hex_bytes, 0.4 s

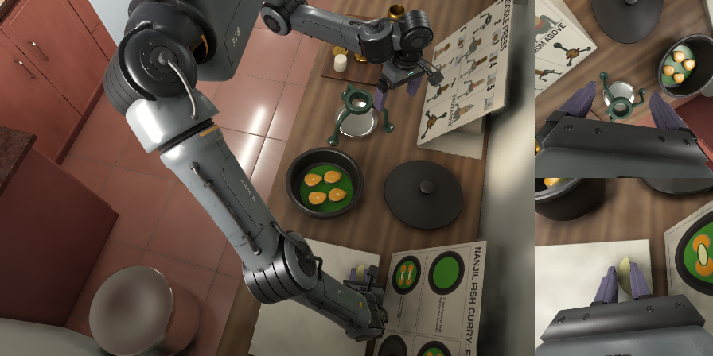R 130 1086 220, 8 76 65, 99 0 -13, 25. L 244 878 643, -3 99 -11, -89 -8 -46, 94. Base. Camera 1120, -10 90 43, 99 11 0

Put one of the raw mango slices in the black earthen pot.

9047F86E4800800800C2A800800800800800800000800800800
